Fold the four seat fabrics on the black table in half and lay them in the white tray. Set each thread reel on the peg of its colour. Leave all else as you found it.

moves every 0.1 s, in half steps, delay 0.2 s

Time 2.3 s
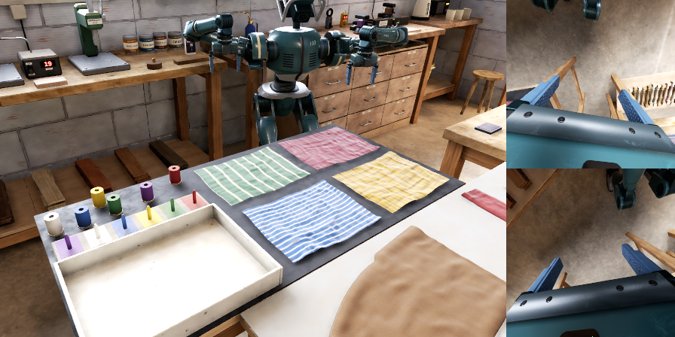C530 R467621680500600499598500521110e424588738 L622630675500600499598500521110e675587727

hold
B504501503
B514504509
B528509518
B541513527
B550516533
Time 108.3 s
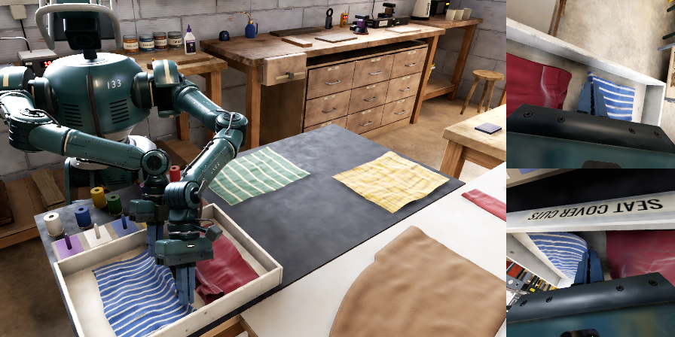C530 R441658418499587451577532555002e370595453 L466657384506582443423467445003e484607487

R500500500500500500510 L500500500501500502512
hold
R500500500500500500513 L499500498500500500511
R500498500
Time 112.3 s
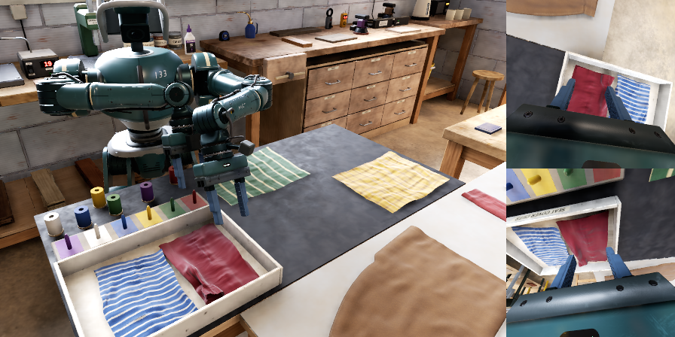C530 R465626448516592463580510560056e382580474 L490626415522586455420490441056e503588510

B479538502
B479537502
B480536502
B481534502
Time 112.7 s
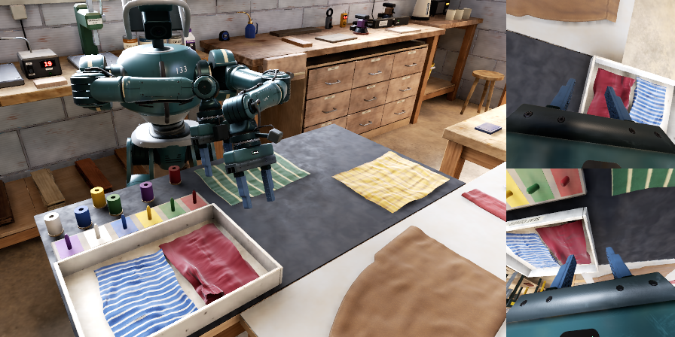C530 R480626462516592463579510560056e396580488 L505626429523586455421490440056e517588524

B481533502
B482531502
B484528502
B486525502
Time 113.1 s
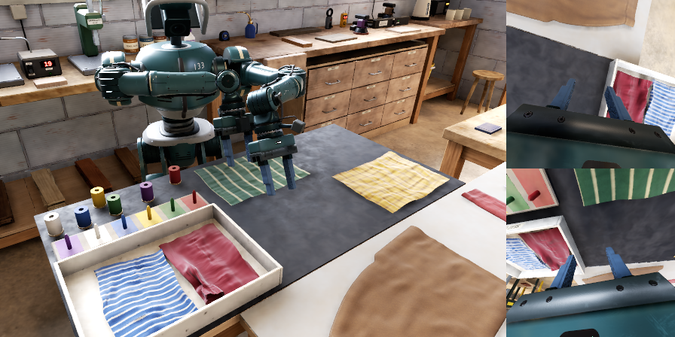C530 R493626475517592463579510561056e409580500 L519626442523586455421490440056e530588537

B487523501
B489520501
B491516501
B493513501
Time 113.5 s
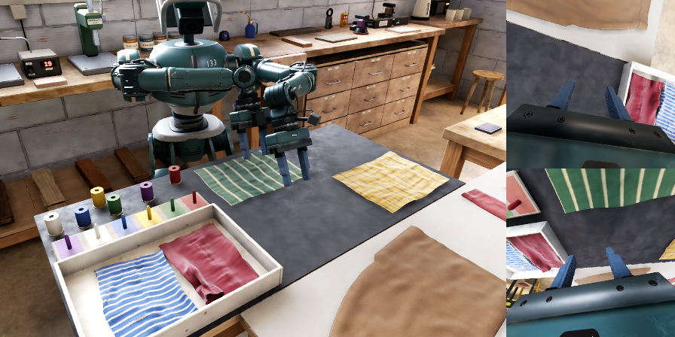C530 R503626485517592463578510561056e419580510 L528625452523586455421490439056e540588548

B495509500
B497506500
hold
hold
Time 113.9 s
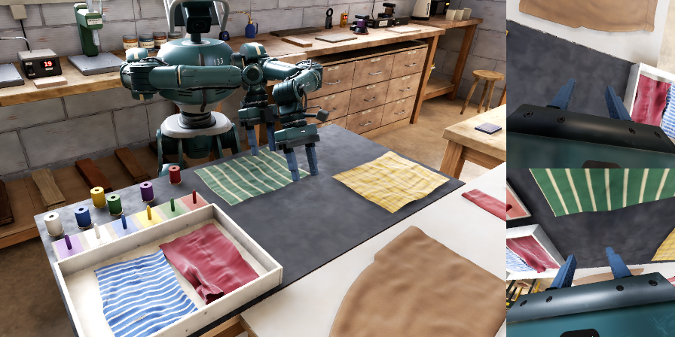C530 R508626490517592463578510561056e424580515 L534625458523586455421490439056e544588553

hold
hold
hold
R490512529502502499500 L489512527502502499500
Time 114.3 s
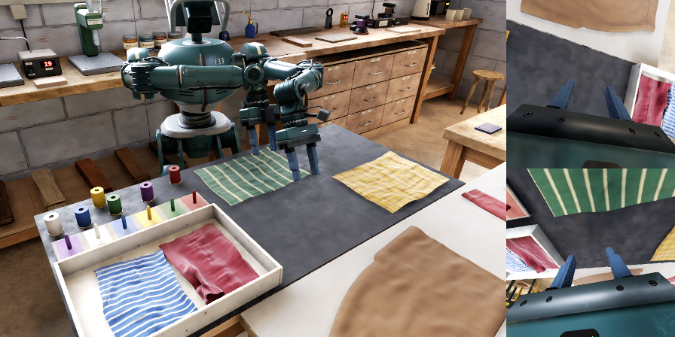C530 R508626491517592464578510561056e424580515 L534625458523586455421490439056e545588553

R478522558 L476522556503502497500
R474524569503502497500 L473526567503502497500
R473524567 L471526566504502499500
R475528567504502499500 L471528566504502499500
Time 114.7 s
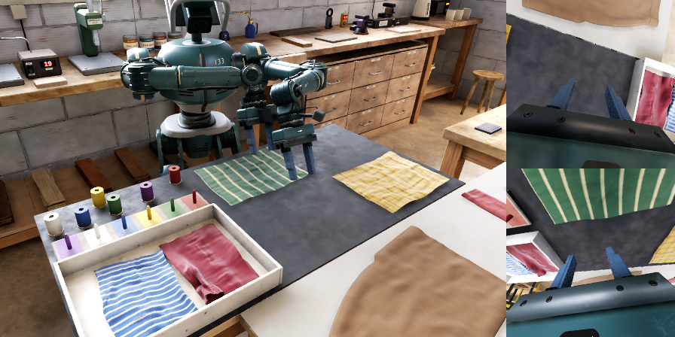C530 R506628497517592464579509561056e422580514 L532628464524587456421491440056e549589556

R475528567504504499500 L473528567504502499500
R474526569504504499500 L473528567506502498500e524502522
R473526567503502497500 L471526566506502498500e517498517
R474526566503502497500 L471526566503502497500
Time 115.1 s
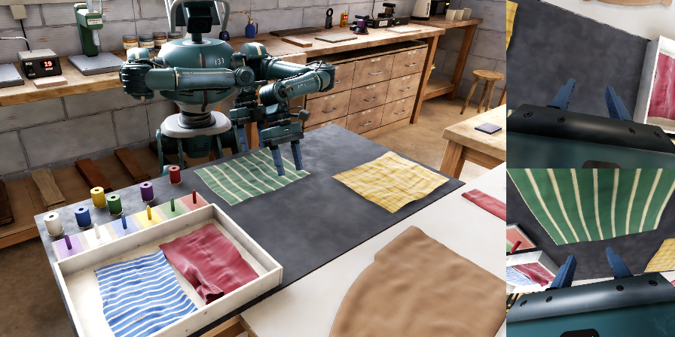C530 R500634512518592466580506559056e418581512 L525634478524587457420493441056e557591562

R475526567506502498500 L473526564503502497500
R477526569504502499500 L473526564504502499500
R475524567503502497500 L473526564504502499500
R475524567503502497500 L471528566506504498500
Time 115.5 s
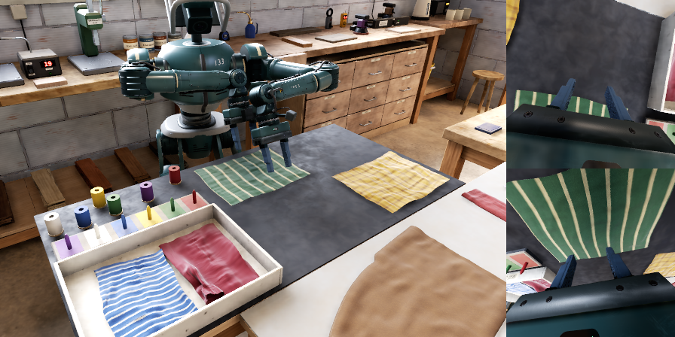C530 R495640527520593468581503558056e417583512 L519640493525588459419497442056e561592566

R476524562504502499500 L475526560
R485516538503502500500 L485516538
L495506512502500499500
hold
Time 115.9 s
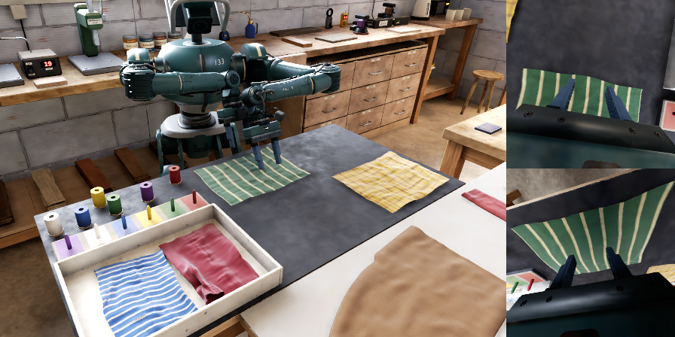C530 R489645541521593470582500557056e419584512 L513645507526588461417499444056e563594568

hold
hold
R500500500
R500510500 L500508500
R500526500500498500500 L502524499500498500500
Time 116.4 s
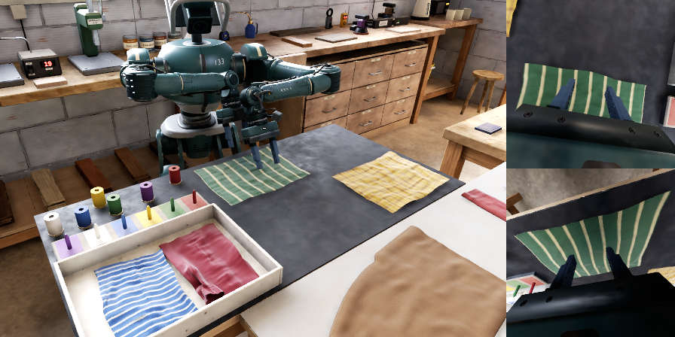C530 R489646543520593470583500556056e420585513 L512646508526589462417500444056e562594568

R500536497 L504536499
R500540497502498499500 L503538497500498500500
R502540499502498499500 L503538500501498502500
R500540497500496500500 L503538500501498502500
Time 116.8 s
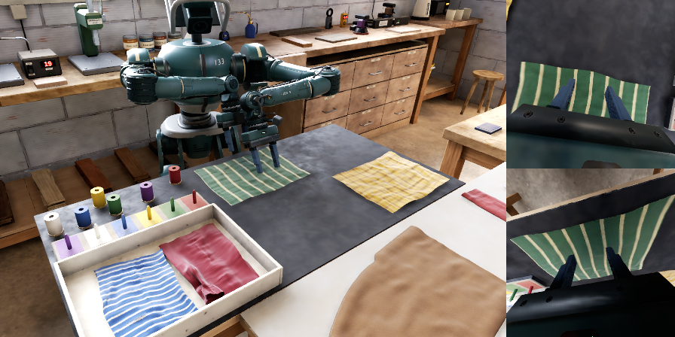C530 R489651542520593470582500557056e420587512 L513651508527589462418500443056e562597567

R500536497 L504534499500498500500
R500530500 L502530499
R500520500 L500520500
L500508500
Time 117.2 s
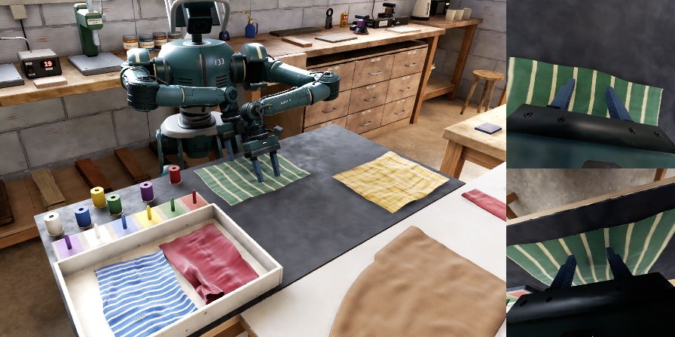C530 R489659542521593471581500559056e421592512 L513659508527589463419500442056e562601567

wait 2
R500500500 L500500500
R500502500 L502504499
R500504500 L502506499
L500506497
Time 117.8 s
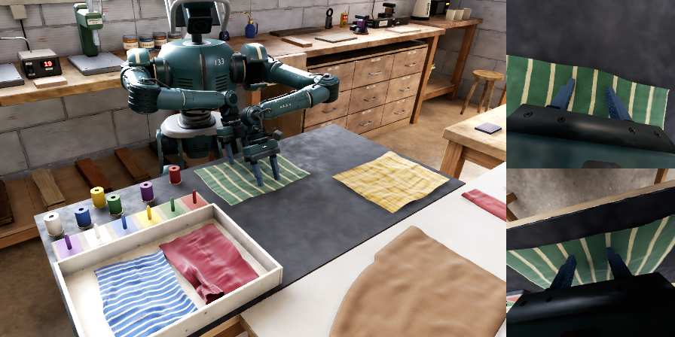C530 R489662542521593471581500559056e421593512 L513661508527589463419500442056e562602567

R502502499 L500504497
R502502499 L502504499
R500504500 L503506497
R500506500 L503508497
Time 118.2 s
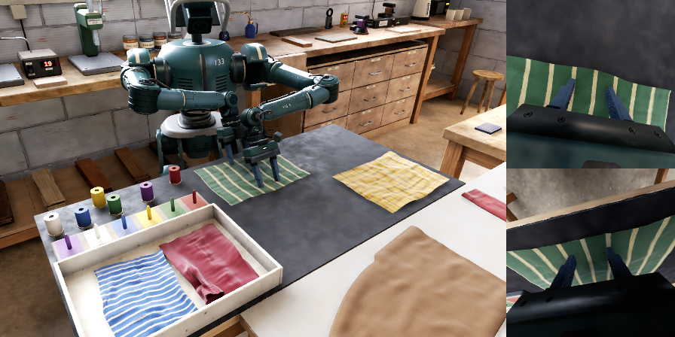C530 R489663542521593471581500559056e421594512 L514662507527589463419500442056e562603567

R502506499
R503504497 L503506497
R503506497
hold
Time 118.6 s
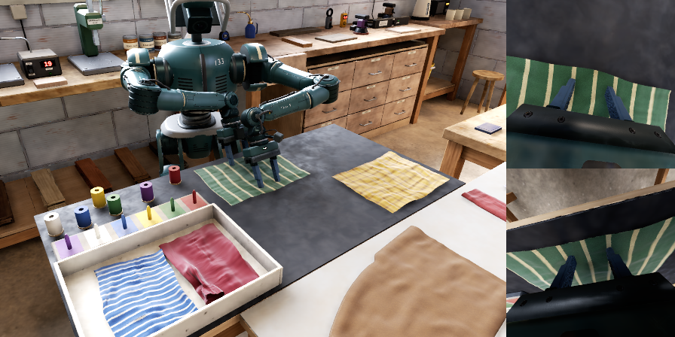C530 R489663542521593471581500559056e421594512 L514663507526589463419500442056e562603567

R503504497502500499490 L503506497500498500490
R503504497502500499490 L503506497500498500490
R502504499500500500494 L502506499500500500490
R500504500500500500503 L503506500500500500503
R502504499500500500494 L503506500500500500503
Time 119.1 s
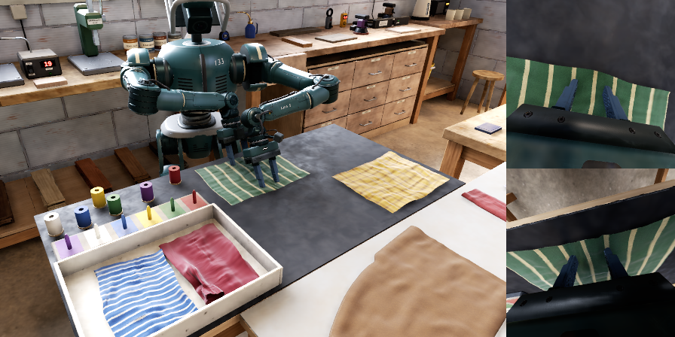C530 R489663541521593471581500559046e421594512 L514663507527589463419500441047e562603567

hold
hold
R500506500
L502508499
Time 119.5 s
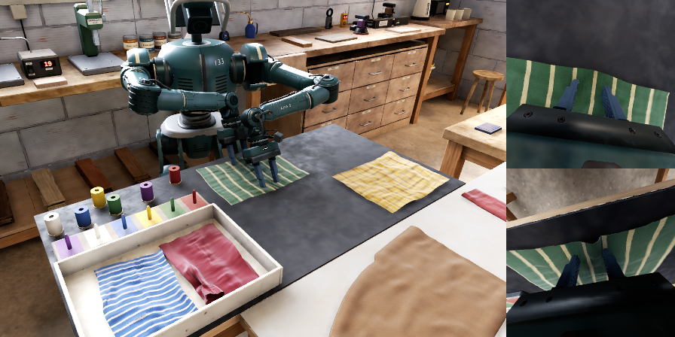C530 R489663541521593471581500559042e421594512 L514663507527589462419499442044e562603567

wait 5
L501506502
R500504500
L502508499
R500506500
R500506500502500499503
hold
hold
R499506498501500502497
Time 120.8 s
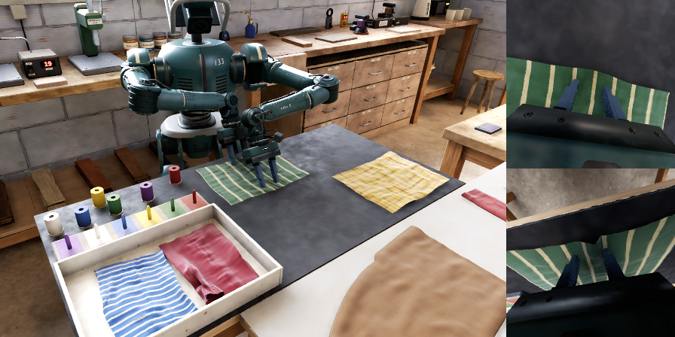C530 R489663542522593471581499559044e421594512 L514663507527589462419499442044e562603567

hold
L501506502
hold
L502508499
